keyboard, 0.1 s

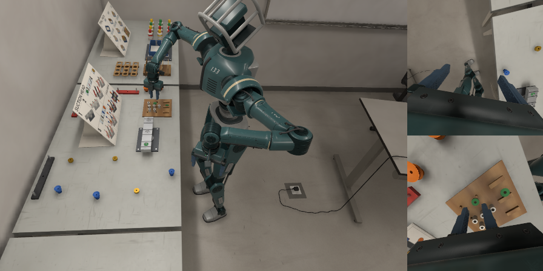R -235 1057 1333, 0 100 0, 95 0 -32, 30. L 80 880 660, 0 100 0, -94 0 35, 110. Base. Camera 1970, 5 72 69, 100 -7 0

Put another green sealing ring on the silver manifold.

R> f3
